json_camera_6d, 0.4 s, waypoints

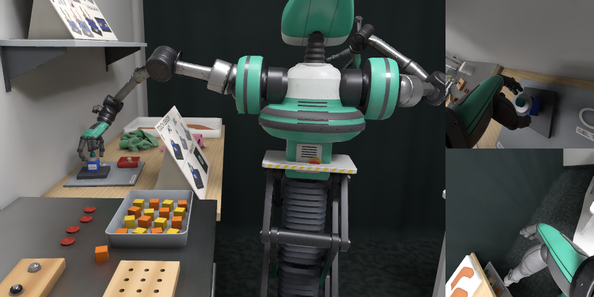R 506 -369 1590, -62 28 73, 79 28 55, 96, tips 15 -12 123, 21 106 124, 4 106 125, -13 107 122, -28 104 102. L -511 29 1417, 2 97 22, 62 -19 76, 58, tips 15 -10 124, 24 -83 126, 6 -83 125, -10 -40 66, -21 -39 60. Base. Camera 507, 1 -96 -27
{"right": {"position": [0.506, -0.369, 1.590], "rotation": [0.050, -0.918, 0.394, 0.785, 0.280, 0.552], "gripper": 0.096, "thumb": [0.015, -0.012, 0.123], "index": [0.021, 0.106, 0.124], "middle": [0.004, 0.106, 0.125], "ring": [-0.013, 0.107, 0.122], "little": [-0.028, 0.104, 0.102]}, "left": {"position": [-0.511, 0.029, 1.417], "rotation": [-0.784, -0.120, 0.609, 0.620, -0.190, 0.761], "gripper": 0.058, "thumb": [0.015, -0.010, 0.124], "index": [0.024, -0.083, 0.126], "middle": [0.006, -0.083, 0.125], "ring": [-0.010, -0.040, 0.066], "little": [-0.021, -0.039, 0.060]}, "base": [0.000, 0.000, 0.000]}

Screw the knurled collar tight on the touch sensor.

{"right": {"position": [0.506, -0.368, 1.590], "rotation": [0.050, -0.917, 0.395, 0.786, 0.281, 0.551], "gripper": 0.096, "thumb": [0.015, -0.012, 0.123], "index": [0.021, 0.106, 0.124], "middle": [0.004, 0.106, 0.125], "ring": [-0.013, 0.107, 0.122], "little": [-0.028, 0.104, 0.102]}, "left": {"position": [-0.511, 0.030, 1.418], "rotation": [-0.783, -0.121, 0.611, 0.622, -0.188, 0.760], "gripper": 0.035, "thumb": [0.015, -0.023, 0.124], "index": [0.024, -0.072, 0.125], "middle": [0.006, -0.071, 0.125], "ring": [-0.010, -0.040, 0.066], "little": [-0.022, -0.039, 0.060]}, "base": [0.000, 0.000, 0.001]}
